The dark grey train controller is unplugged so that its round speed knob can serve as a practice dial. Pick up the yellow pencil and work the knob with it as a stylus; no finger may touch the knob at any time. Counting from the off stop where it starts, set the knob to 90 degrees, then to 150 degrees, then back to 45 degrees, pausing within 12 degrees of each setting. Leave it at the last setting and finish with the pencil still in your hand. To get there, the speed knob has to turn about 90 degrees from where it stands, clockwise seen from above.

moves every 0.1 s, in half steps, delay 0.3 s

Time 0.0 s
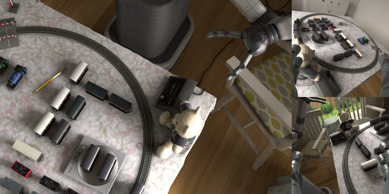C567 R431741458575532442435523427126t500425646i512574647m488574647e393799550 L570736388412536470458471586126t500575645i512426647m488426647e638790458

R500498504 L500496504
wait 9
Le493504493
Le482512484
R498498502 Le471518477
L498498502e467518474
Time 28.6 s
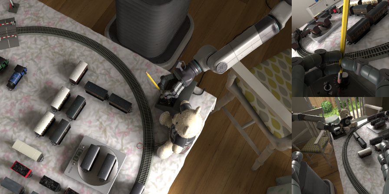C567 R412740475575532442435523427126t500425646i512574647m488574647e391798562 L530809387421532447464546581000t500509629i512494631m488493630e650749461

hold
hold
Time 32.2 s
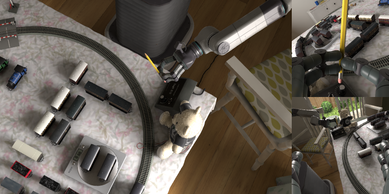C567 R412740475575532442435523427126t500425646i512574647m488574647e391798562 L528788396421532447464545582000t500510629i512494631m488494631e651734469

hold
hold
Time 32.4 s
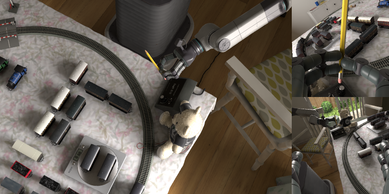C567 R412740475575532442435523427126t500425646i512574647m488574647e391798562 L528787397421532448464546582000t500510629i512494631m488494631e651733470

L500498502
hold
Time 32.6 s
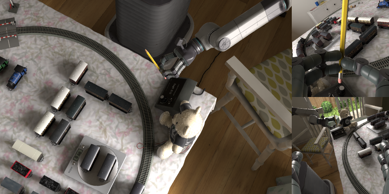C567 R412740475575532442435523427126t500425646i512574647m488574647e391798562 L528787397421532448464545582000t500510629i512494631m488494631e651733470

L502498502
hold
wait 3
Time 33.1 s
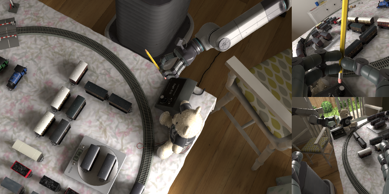C567 R412740475575532442435523427126t500425646i512574647m488574647e391798562 L528787397421532448464545582000t500510629i512494631m488494631e651732470

hold
hold
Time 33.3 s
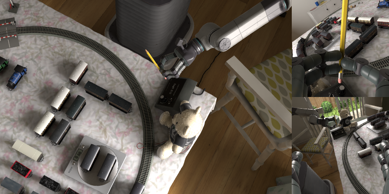C567 R412740475575532442435523427126t500425646i512574647m488574647e391798562 L528787397421532448464545582000t500510629i512494631m488494631e651732470

hold
hold
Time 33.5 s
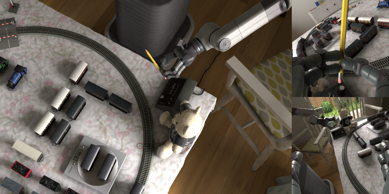C567 R412740475575532442435523427126t500425646i512574647m488574647e391798562 L528787397421532448464545582000t500510629i512494631m488494631e651732470

hold
hold
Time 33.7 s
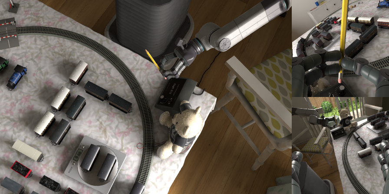C567 R412740475575532442435523427126t500425646i512574647m488574647e391798562 L528787397421532448464545582000t500510629i512494631m488494631e651732470

hold
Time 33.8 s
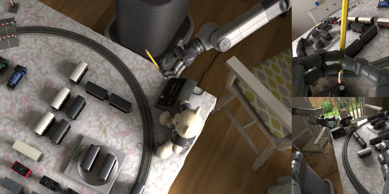C567 R412740475575532442435523427126t500425646i512574647m488574647e391798562 L528787397421532448464545582000t500510629i512494631m488494631e651732470

hold
hold
hold
hold
hold
hold
hold
hold
hold
hold
hold
hold
hold
hold
hold
hold
hold
hold
hold
hold
hold
hold
hold
hold
hold
hold
hold
hold
hold
hold
hold
hold
hold
hold
hold
hold
hold
hold
hold
hold
hold
hold
Lt500479478i500517489m500515492
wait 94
Lt500478477
done
